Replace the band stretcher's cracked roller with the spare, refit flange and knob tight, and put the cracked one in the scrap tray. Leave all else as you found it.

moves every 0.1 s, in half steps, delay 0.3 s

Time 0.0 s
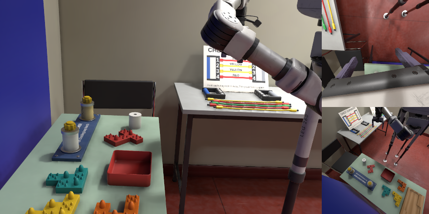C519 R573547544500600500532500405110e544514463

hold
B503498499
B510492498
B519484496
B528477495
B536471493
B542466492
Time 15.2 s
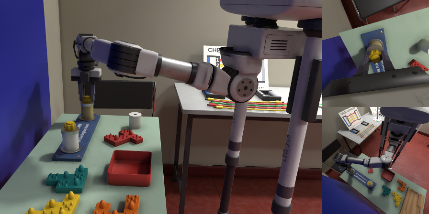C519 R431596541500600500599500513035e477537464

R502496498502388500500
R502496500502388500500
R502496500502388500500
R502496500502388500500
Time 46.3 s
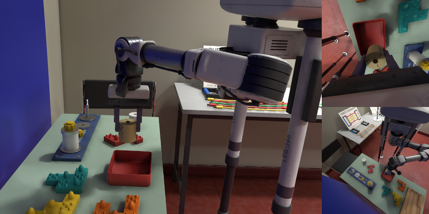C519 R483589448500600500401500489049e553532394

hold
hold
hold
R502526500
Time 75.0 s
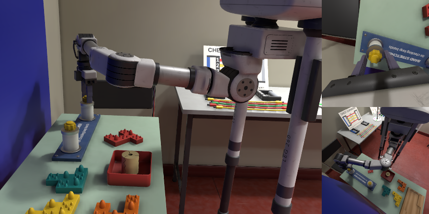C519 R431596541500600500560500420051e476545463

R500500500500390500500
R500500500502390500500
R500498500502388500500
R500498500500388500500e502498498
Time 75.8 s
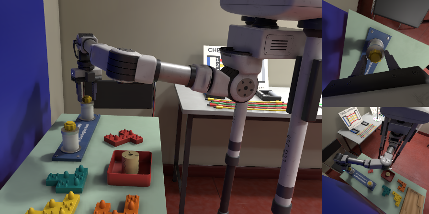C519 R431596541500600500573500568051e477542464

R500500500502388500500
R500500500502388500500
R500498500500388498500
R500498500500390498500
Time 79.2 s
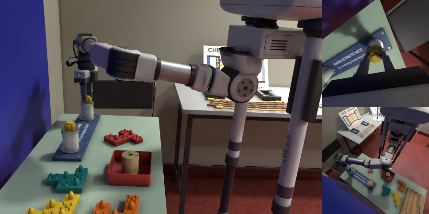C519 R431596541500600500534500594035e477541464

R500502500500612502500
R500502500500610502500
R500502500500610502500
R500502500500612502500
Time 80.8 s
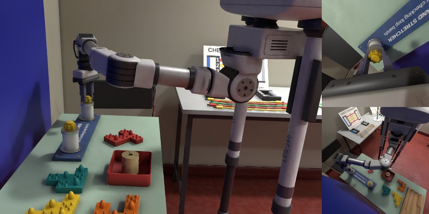C519 R431596541500600499453499412035e476546464

hold
R500502500502500500516
hold
hold
hold
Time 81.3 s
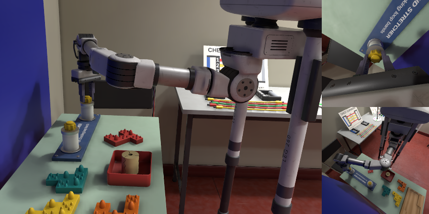C519 R431596541500600499438500422035e476546464

hold
hold
R500500500500484500500e498506502
R500500500500460500500
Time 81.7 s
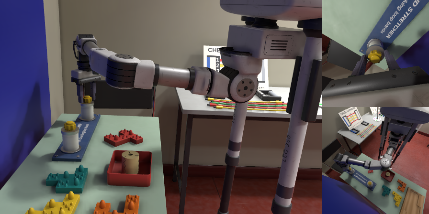C519 R431596541500600500438500422051e476546464

R500500500500432500500
R500498500500408500500
R500498500500394500500
R500500500500390500500
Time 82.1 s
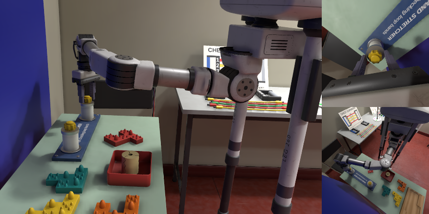C519 R431596541500600500455500411051e476547464

R500500500500388500500
R500500500502388500500
R500500500502388500500
R500500500500388500500
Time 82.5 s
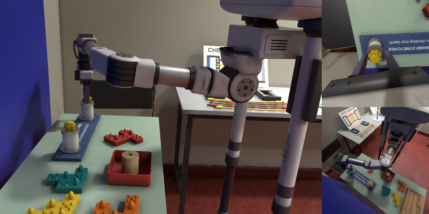C519 R431596541500600500532500405051e476546464

R500500500500390500500e500502500
R500500500500390500500
R500500500502388498500
R500500502502388500500
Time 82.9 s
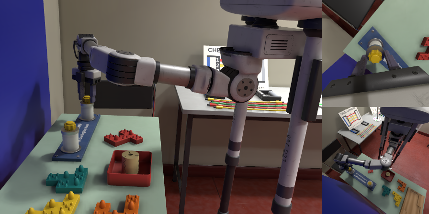C519 R431596541499600500592500461051e476544463

R500500500500388500500
R500500500500388500500
R500500500500390500500
R500500500500390500500
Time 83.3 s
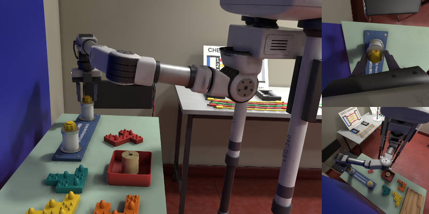C519 R431596541500600500591500542051e476544463

R500498500500388500500
R500498500500388500500
R500500500500388500500
R500500500502388500500
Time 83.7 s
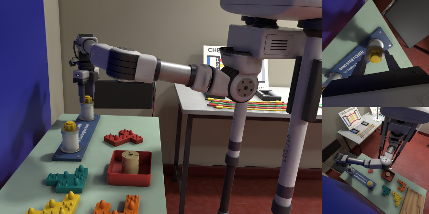C519 R431596541500600500530500595051e477541464

R500500500502390500500
R500500498500390500500
R500500500500388500500
R500500502500388500500
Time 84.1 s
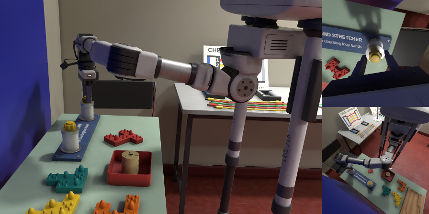C519 R431596541500600500449500586051e477539464

R500500500500400498500
R500500500500420498500
R500498500500446500500
R500500500500476500500
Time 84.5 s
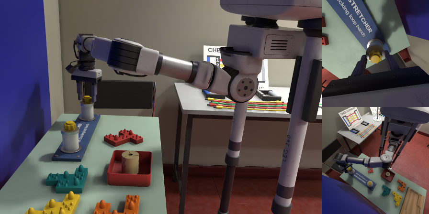C519 R431596541500600500402500521051e478535464

R500500498500494500500
hold
R500500500500500500460
R500500500500500500460
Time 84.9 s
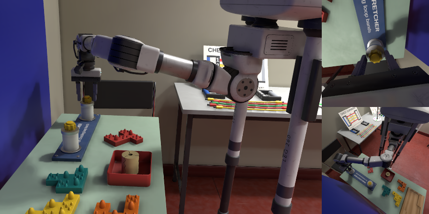C519 R431596541500600500401500488051e478533465

R500500500500502500460
hold
R500500500500500500460
R500500500500500500490
R500500500500514500490
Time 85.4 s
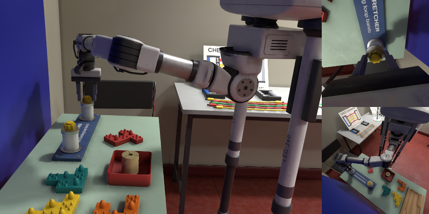C519 R431596541500600500401500488042e478533465

R500502500500540500490
R500502500500568500500e496518499
R500502500500592500500
R500502500500606500500
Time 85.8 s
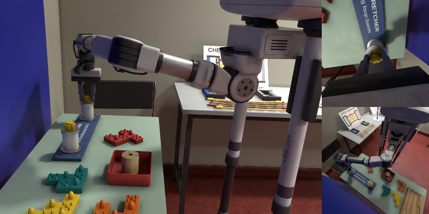C519 R431596541500600500400500492035e478534464

R500502500500610500500
R500502500500612500500
R500502500500612500500
R500502500500612500500
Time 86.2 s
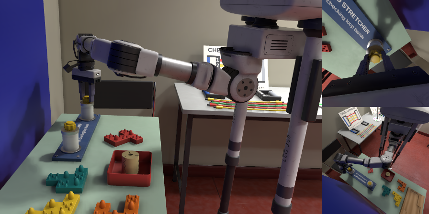C519 R431596541500600500415500553035e477537464

R500502500500612500500
R500502500500612500500
R500502500500612502500
R500502500500612502500
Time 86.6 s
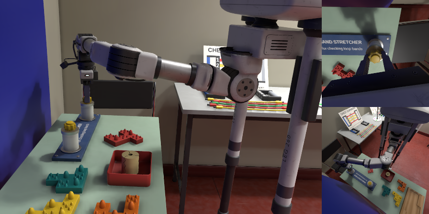C519 R431596541500600500483500598035e477539464

R500502500500610500500
R500502500500610500500
R500502500500612502500
R500502500500612502500
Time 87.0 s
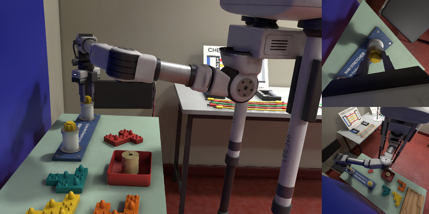C519 R431596541500600500562500579035e477541464

R500502500500612500500
R500502500500612500500
R500502500500612500500
R500502500500612500500
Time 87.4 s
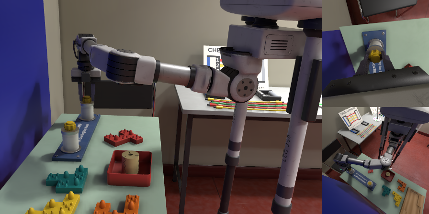C519 R431596541500600500600500507035e476543464

R500502500500612500500
R500502500500610500500e500512498
R500502500500610500500
R500502500500612500500
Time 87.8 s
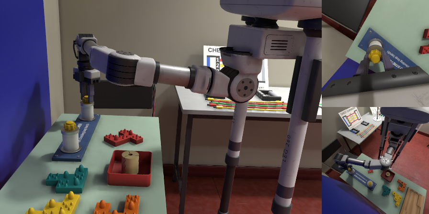C519 R431596541500600500572500431035e476544464

R500502500500612500500
R500502500500602500500
R500502500500582500500
R500502500500554500500
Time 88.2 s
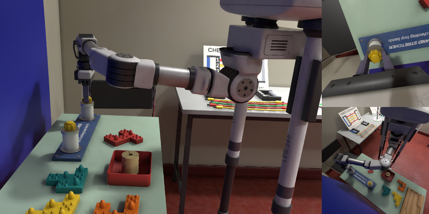C519 R431596541500600500497500400035e476546464

R500502500500524500500
hold
hold
R500502500500500500516
